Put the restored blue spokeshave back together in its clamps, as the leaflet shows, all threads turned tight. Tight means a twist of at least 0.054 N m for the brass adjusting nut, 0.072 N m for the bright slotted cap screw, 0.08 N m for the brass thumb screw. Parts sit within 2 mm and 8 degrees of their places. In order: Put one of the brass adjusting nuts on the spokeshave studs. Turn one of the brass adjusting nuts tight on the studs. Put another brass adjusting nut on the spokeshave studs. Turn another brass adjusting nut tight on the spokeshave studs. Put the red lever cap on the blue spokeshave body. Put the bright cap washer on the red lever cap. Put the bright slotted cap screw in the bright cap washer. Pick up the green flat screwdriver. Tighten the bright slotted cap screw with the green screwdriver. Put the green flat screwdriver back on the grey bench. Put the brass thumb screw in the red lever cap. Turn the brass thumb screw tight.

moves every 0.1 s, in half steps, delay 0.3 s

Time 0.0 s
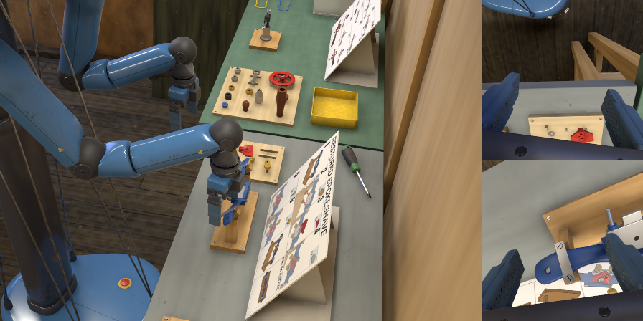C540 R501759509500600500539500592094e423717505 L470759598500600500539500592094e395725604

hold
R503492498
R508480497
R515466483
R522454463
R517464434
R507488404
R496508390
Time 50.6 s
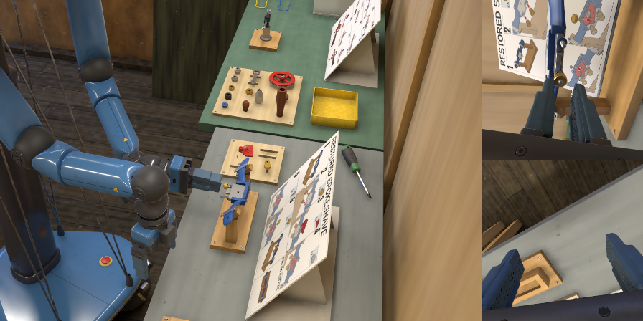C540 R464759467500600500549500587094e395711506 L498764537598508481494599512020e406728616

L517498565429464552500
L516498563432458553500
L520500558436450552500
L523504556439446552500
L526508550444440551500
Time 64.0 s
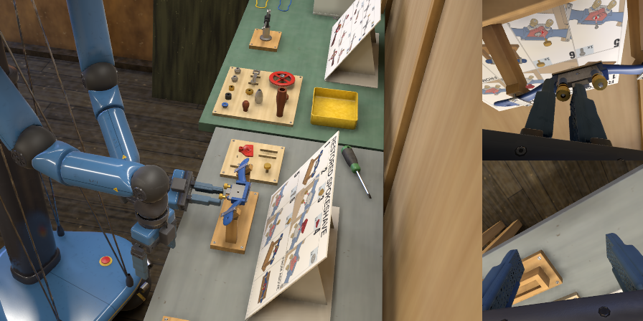C540 R464759467500600500549500587094e395711506 L500763525598501481518465592020e413724599

L498500501393500519500
L500498500436500512500
L500500500480500503500
L500500500497500500500
hold
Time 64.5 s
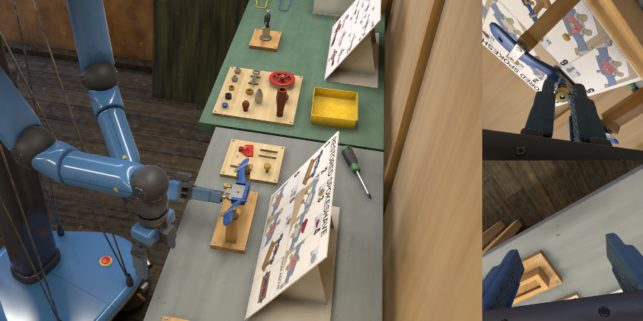C540 R464759467500600500549500587094e395711506 L500763524598501480514567573020e413724600

L500498500500500500490
hold
hold
L498500501
hold
hold
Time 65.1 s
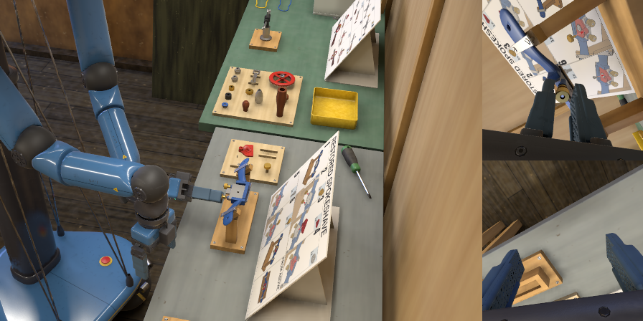C540 R464759467500600500549500587094e395711506 L500763524598501480512574566020e413724599

L498500501509500498495
L498500501548500490500
L498500501592500482500
L498500501611500480500
L498500501614500480500
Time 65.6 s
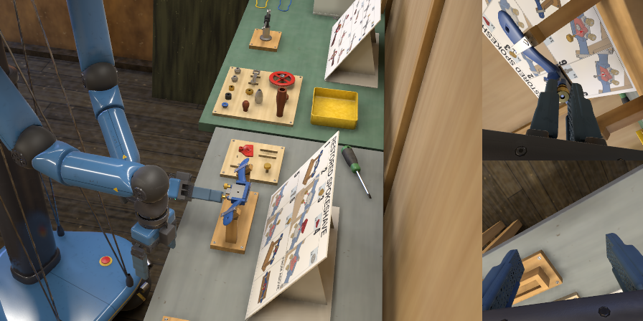C540 R464759467500600500549500587094e395711506 L500763524598501480513572568014e413724599

L500500500614500480500
L500500500614500480500
L499500498614500480500
L499500498615500479500
L499500498615502479500
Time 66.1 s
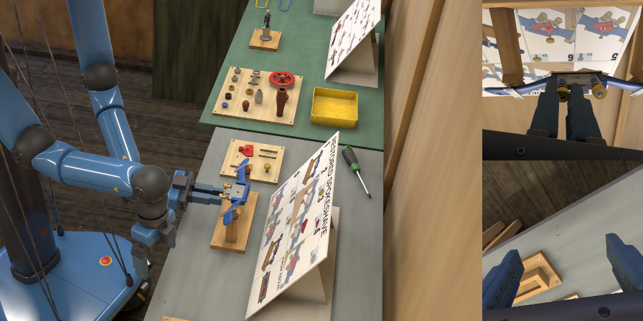C540 R464759468500600500549500587094e395711506 L500763525598501481518468593014e413724599

L499500498614502480500
L499500498614500480500
L499500498615500479500
L498500497615502479500
L498502497614502480500
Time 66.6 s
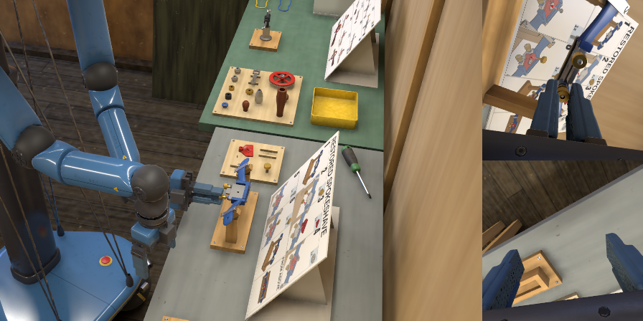C540 R464759468500600500549500587094e395711506 L500763525598500481505403523014e413724599

L499502498614502480500
L499502498615502479500
L499502498615500479500
L499504498614500480500
L499504498614502480500
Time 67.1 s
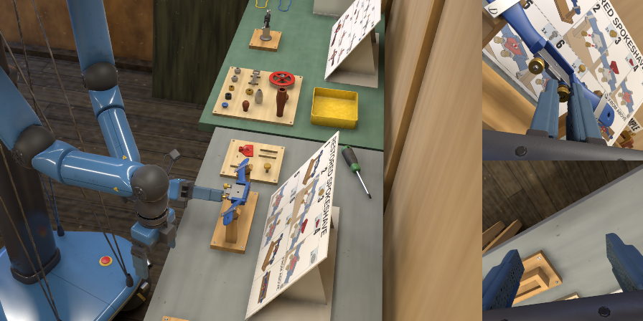C540 R464759468500600500549500587094e395711506 L500763525598500481485437424014e413724599

L499504498617502481500
L499504498617500481500
L500504500614500480500
L500504500614500480500
L498502501614500480500
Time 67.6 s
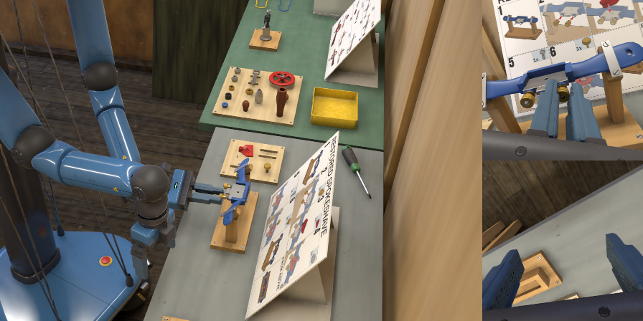C540 R464759468500600500549500587094e395711506 L500763524598499480484553417014e413724599

L498502501614500480500
L498502501607500481510
L498502501567500489507
hold
hold
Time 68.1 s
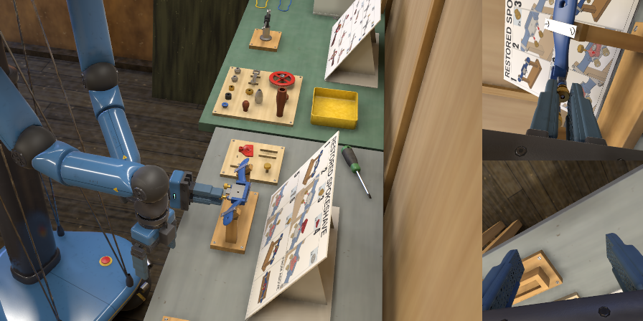C540 R464759467500600500549500587094e395711506 L500763524598500480500600499014e413724599

hold
hold
hold
hold
L500498500491500502500
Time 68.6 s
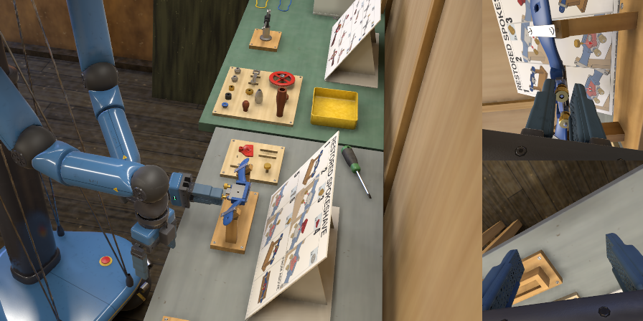C540 R464759467500600500549500587094e395711506 L500764524598500480505596529021e413724599

L500498500452500510500
L500498500409500517500
L500500500389500520500
L500500500385500521500
L500498500385498521500
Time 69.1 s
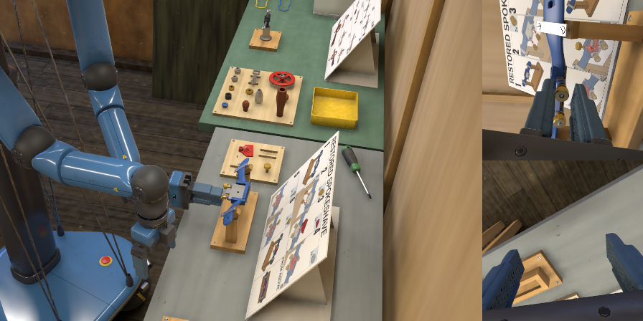C540 R464759467500600500549500587094e395711506 L500763524598501480500600503021e413724600

L500498500386498520500
L500500500386500520500
L500500500385500521500
L498500501386500523500
L498500501386500520500
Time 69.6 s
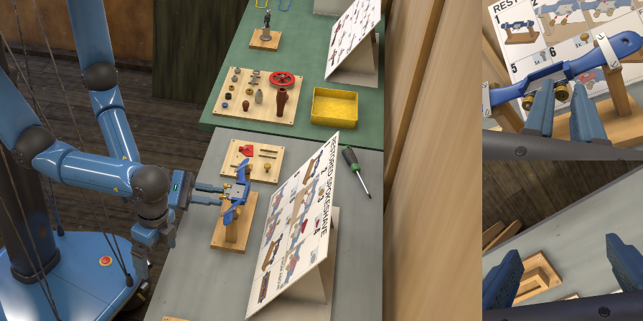C540 R464759467500600500549500587094e395711506 L500763524598500481483546413021e413724599

L500500500386500520500
L500498500385500521500
L500498500386500523500
L500500500388500521500
L500500500386498520500
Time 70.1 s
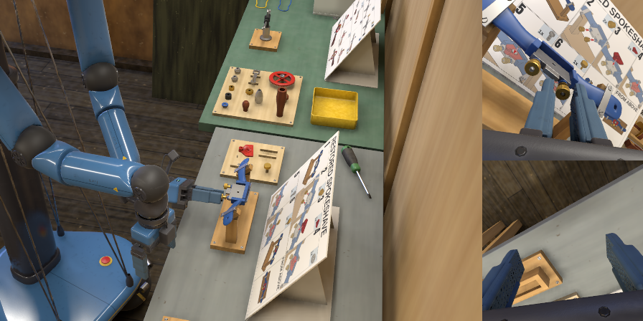C540 R464759467500600500549500587094e395711506 L500763524598499481484440422021e413724599

L500500500385500521500
L500500500385500521500
L500500503388500521500
L500498500388500521500
L500500500385500521500
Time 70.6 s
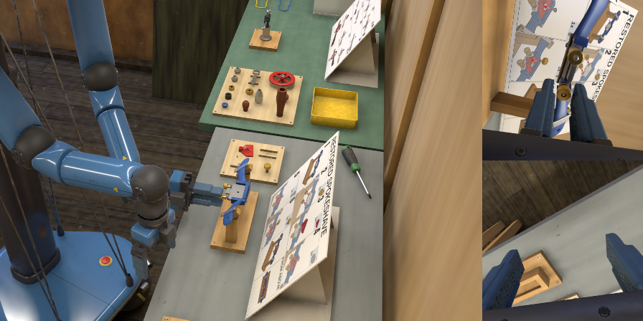C540 R464759467500600500549500587094e395711506 L500763524598500481504402520021e413724599

L500500500385500521500
L500500500388500521500
L500498500388500521500
L498498501385500521500
L498500501385500521500
